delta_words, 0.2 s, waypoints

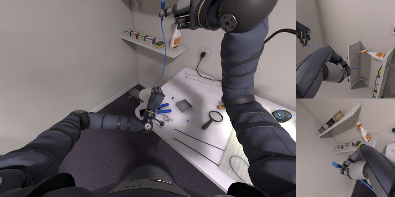R 53 64 414, -83 26 50, 52 0 86, 0, tips 15 40 126, 18 52 126, 6 45 63, -10 44 56, -22 42 50. L 53 414 428, -6 3 100, -58 81 -6, 0, tips 15 -41 124, 17 -53 126, 6 -43 66, -10 -42 58, -22 -41 53. Base. Head 2 50. Camera 1323, 0 76 65, 100 0 0

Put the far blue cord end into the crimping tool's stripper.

R right 1 down 1 tipaway 0t503514495i501487495m500500500r500500500l500500500 L right 0 tipaway 0t501491497i501509497m500500499r500499498l500499498 B500500500
